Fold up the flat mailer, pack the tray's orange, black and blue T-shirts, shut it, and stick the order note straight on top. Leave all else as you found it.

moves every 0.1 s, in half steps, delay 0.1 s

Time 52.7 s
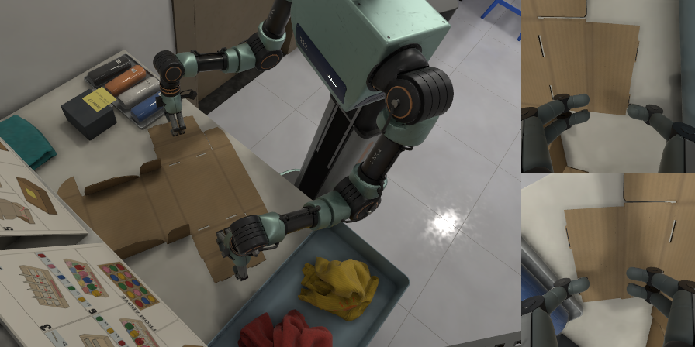C559 R459760446500599484547486413046t500468630i512531631m488531630e528711492 L515758335488599509545513412046t500533629i512469631m488469631e593711365

L515510501
hold
hold
hold
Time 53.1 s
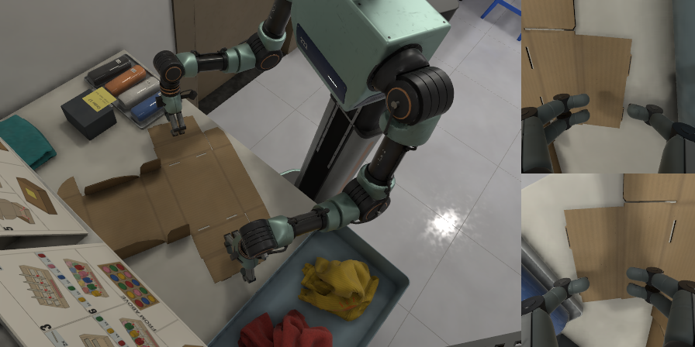C559 R459760446500599485547486413046t500468630i512531631m488531630e528711492 L516760335488599509545513412046t500533629i512469631m488469631e595711365

R506510515 L510510505
R510522532 L519522510
R514528542 L524528512500502500500
R513526538 L521526511
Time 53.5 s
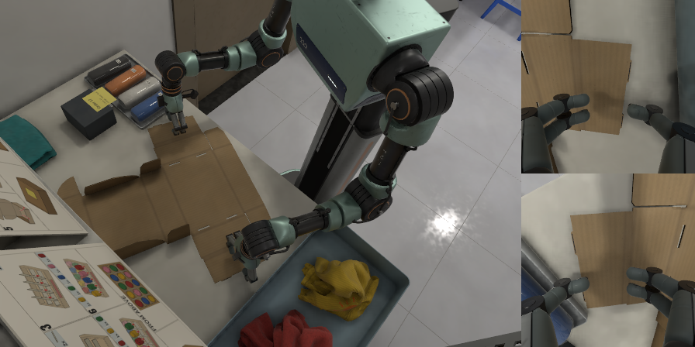C559 R460764451500599485547486413046t500468630i512531631m488531630e530711498 L519764336488599509545513412046t500533629i512469631m488469631e598711366

R508522525 L514522508
R501518508 L505520502
R500518500 L502518499
R501518497 L502516499
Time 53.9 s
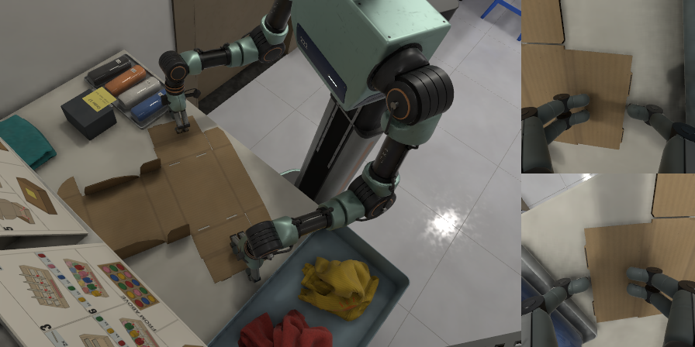C559 R461768454500599484547486413046t500468630i512531631m488531630e531711500 L521768337488599509545513412046t500533629i512469631m488469631e599711367

R506510493 L500508504
R512504487 L499504509t500500501
R514504480 L497504510
R514504480 L495504510
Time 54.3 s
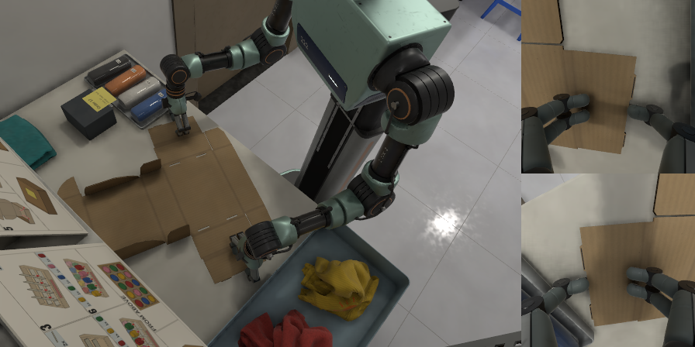C559 R461769452499599485547487413049t500465629i512531631m488531630e532711498 L521769338488599508545513411047t500533629i512469631m488469631e599711369

R512504482 Lt500499502
Rt500506501 L498504507t500497502
R508498488t500509500 L498498507t500495501
R508490488t500510500 L498490507
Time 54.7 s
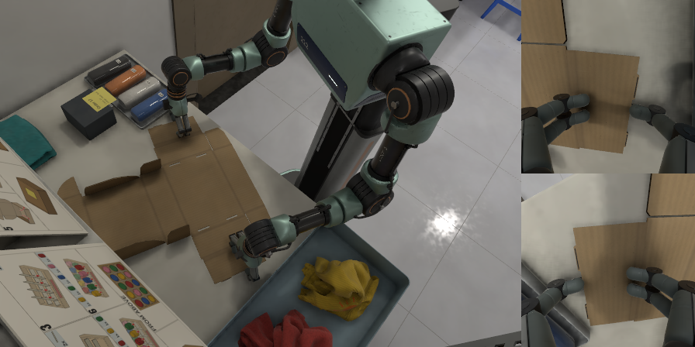C559 R462768451499599486547488413053t500461630i512531631m488531630e533712496 L520769338488599507545512411050t500536630i512469631m488469631e598711369

R506484489t500512499 L498484507t500494500
R507478491t500513498 L497478510t500491499
R509468490495500498500t500514497 L496468512505500502500t500489498
R511464489t500515496 L495464515t500488496
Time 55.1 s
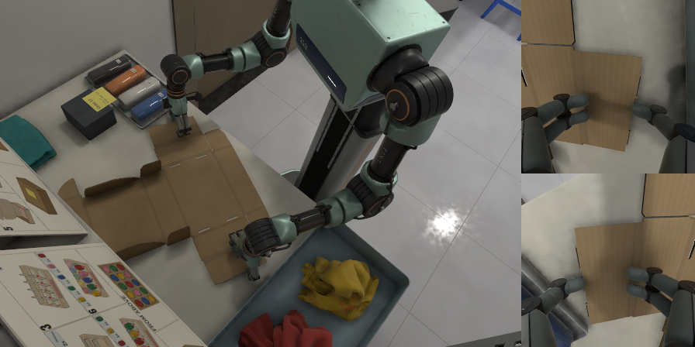C559 R462764450500599485547487413052t500462632i512531631m488531630e532712497 L520765338488599508545513412053t500539633i512469631m488469631e599711369

R509476490495500498500 L497474514505500502500t500486495
R507490491t500515495 Lt500486495
Rt500515495 Lt500485495
Rt500515495 Lt500485494
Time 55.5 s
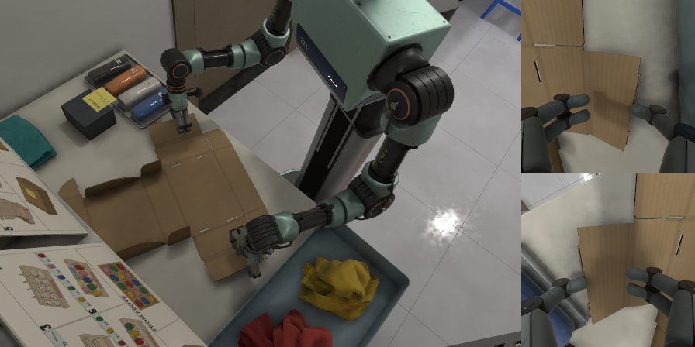C559 R463761450500599484547486413049t500465631i512531631m488531630e532711497 L520761339488599509544514412051t500537632i512469631m488469631e599711368

Rt500515495 Lt500485494
Lt500484494
Rt500515496
Lt500484496
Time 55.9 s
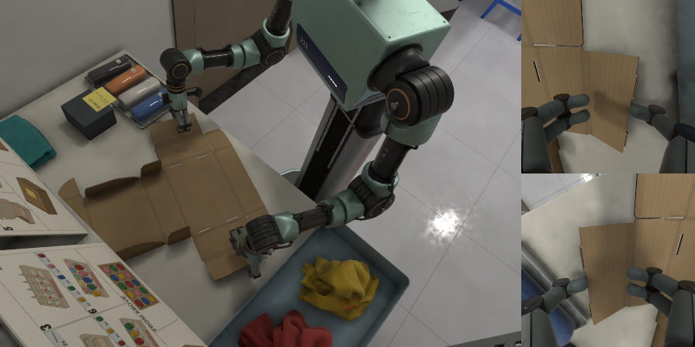C559 R463761450500599484547486413048t500466630i512531631m488531630e532711497 L520761338488599509544514411049t500535630i512469631m488469631e599711368

R508502488 L495500515
R511494485t500515496 L494494517t500484496
R514484480t500515497 L493484520t500484496
R518478474 L489478526t500484497
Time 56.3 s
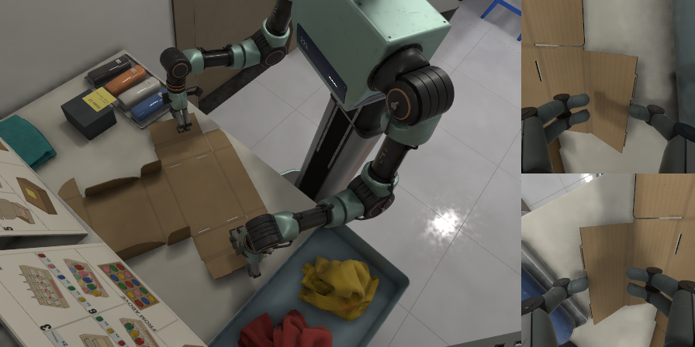C559 R463760450500599484547486413047t500467630i512531631m488531630e532711497 L520760339488599509544513411048t500534629i512469631m488469631e598711368

R520478469 L486478531t500484497
R522482463 L484482536
R522488463 L483488539t500490500
R521494466t500505501 L484492536t500497503
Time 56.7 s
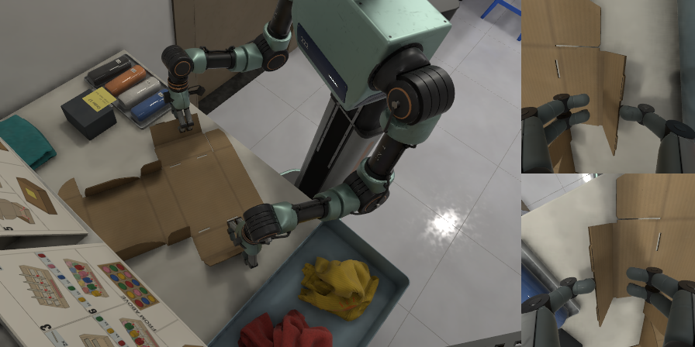C559 R465754445500599484547486413036t500478626i512531631m488531630e533712492 L517754343487599509544514412034t500520624i512469631m488469631e595712371

R521496471t500499503 L487494533503500501500t500503505
R518498476t500495505 L489498528t500507506
R516500481t500492505 L492500523t500509506
R510502487t500490505 Lt500511506
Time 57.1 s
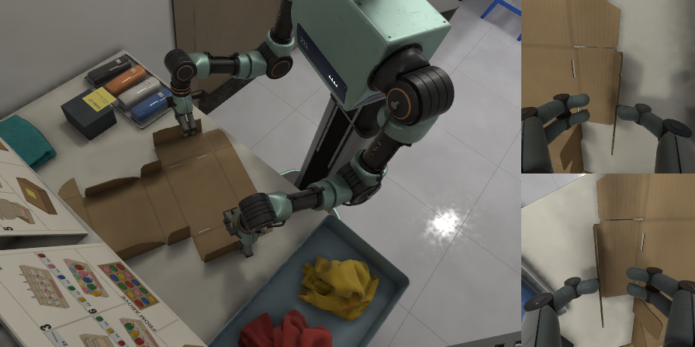C559 R468752439500599483547485413035t500479626i512531631m488531630e537712484 L514752350487599510544515412035t500521626i512469631m488469631e591712379

Rt500489505 Lt500512506
Rt500490505 Lt500511505
R503506501t500492504 L503508501t500510504
R496510517t500493504 L509510486
